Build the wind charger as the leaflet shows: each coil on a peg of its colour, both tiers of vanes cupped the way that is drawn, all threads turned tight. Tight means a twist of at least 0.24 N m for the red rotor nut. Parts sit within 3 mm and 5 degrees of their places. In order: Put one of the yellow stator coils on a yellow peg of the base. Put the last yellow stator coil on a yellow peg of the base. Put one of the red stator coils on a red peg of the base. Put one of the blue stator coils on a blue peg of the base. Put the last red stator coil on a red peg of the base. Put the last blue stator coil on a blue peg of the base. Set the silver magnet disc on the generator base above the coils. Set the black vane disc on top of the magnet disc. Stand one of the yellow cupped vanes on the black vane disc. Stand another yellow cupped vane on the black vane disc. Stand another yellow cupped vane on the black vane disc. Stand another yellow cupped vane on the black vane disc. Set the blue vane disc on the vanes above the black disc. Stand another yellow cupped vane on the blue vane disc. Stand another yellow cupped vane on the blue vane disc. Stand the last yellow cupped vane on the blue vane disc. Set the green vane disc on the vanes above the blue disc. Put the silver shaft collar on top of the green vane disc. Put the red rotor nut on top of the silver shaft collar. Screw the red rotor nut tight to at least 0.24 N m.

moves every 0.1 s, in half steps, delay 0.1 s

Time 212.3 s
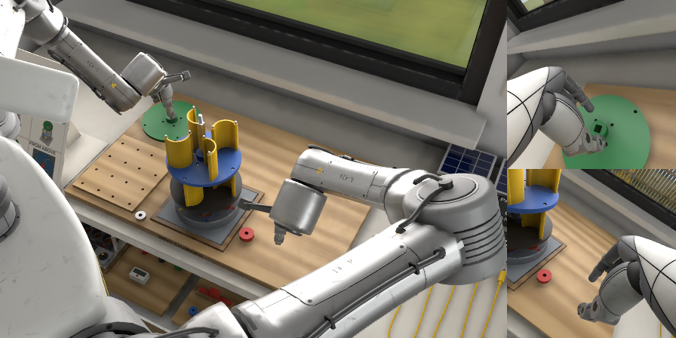C546 R513736440484598506533500594023t514524634i516578636m507546580r489543571e554634356 L445755554519598504520500402025t514478634i516420635m507454580r489456571e388641494

L500498496
hold
hold
hold
L497498499
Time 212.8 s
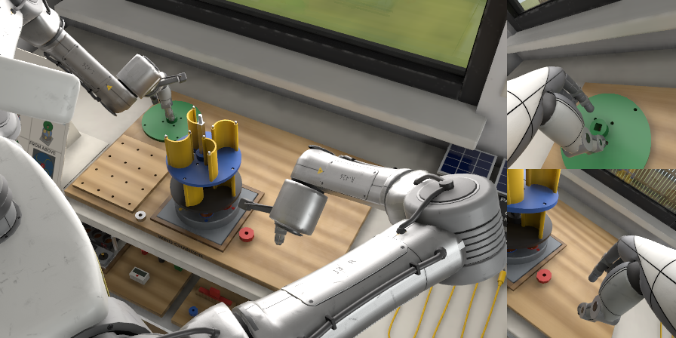C546 R513736440484598506533500594023t514524634i516578636m507546580r489543571e554634356 L445755554521598504519500402025t514478634i516420635m507454580r489456571e386642494

hold
hold
hold
L499508496t501496500i500503500
L499520496498500501500t501494500i500505500
L499526498
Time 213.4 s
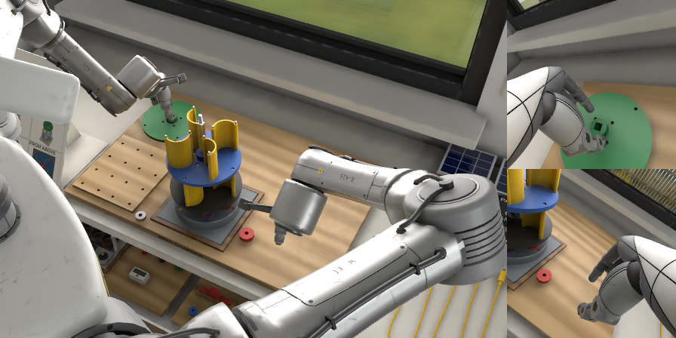C546 R513736440484598506533500594023t514524634i516578636m507546580r489543571e554634356 L444757554521598504519500402023t514476634i516422635m507454580r489456571e386643494

L499522498t501495500i500505500e506534500
L499512496t501496500i500505500
Lt501495500i500505500
L499498498t500501500i500505500
Lt500495499i500505499m500499499
